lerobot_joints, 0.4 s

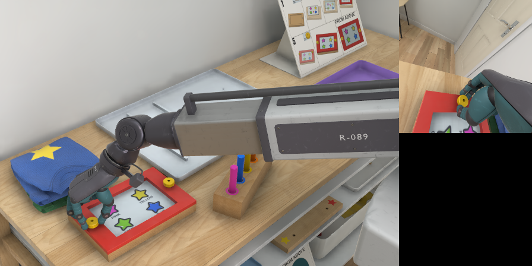R joints -29 74 142 25 -46 -44, 613 391 52, -2 -1 -100, 51 86 -2, 20, tips 15 29 122, 24 64 123, 6 65 123, -8 28 68, -16 30 59. Torso joints 682. Base. Camera -114 811 842, 58 -59 -56, -70 -72 3
{"j1.pos": -28.8, "j2.pos": 74.4, "j3.pos": 142.1, "j4.pos": 25.4, "j5.pos": -45.8, "j6.pos": -43.7, "grip.pos": 22, "thumb_x.pos": 14.7, "thumb_y.pos": 29.0, "thumb_z.pos": 121.7, "index_x.pos": 23.6, "index_y.pos": 64.1, "index_z.pos": 122.9, "middle_x.pos": 5.9, "middle_y.pos": 64.6, "middle_z.pos": 123.0, "ring_x.pos": -7.9, "ring_y.pos": 28.5, "ring_z.pos": 68.4, "little_x.pos": -16.2, "little_y.pos": 29.9, "little_z.pos": 59.3, "t1.pos": 682.3, "forward.pos": 0.0, "left.pos": 0.0, "turn_left.pos": 0.0}

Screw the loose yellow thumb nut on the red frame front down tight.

{"j1.pos": -36.4, "j2.pos": 73.9, "j3.pos": 122.6, "j4.pos": -18.2, "j5.pos": -40.8, "j6.pos": 30.0, "grip.pos": 6, "thumb_x.pos": 16.2, "thumb_y.pos": 41.2, "thumb_z.pos": 117.7, "index_x.pos": 22.6, "index_y.pos": 58.8, "index_z.pos": 121.1, "middle_x.pos": 6.2, "middle_y.pos": 57.5, "middle_z.pos": 120.1, "ring_x.pos": -8.0, "ring_y.pos": 28.1, "ring_z.pos": 64.8, "little_x.pos": -16.2, "little_y.pos": 30.6, "little_z.pos": 58.3, "t1.pos": 682.4, "forward.pos": 0.0, "left.pos": 0.0, "turn_left.pos": 0.0}
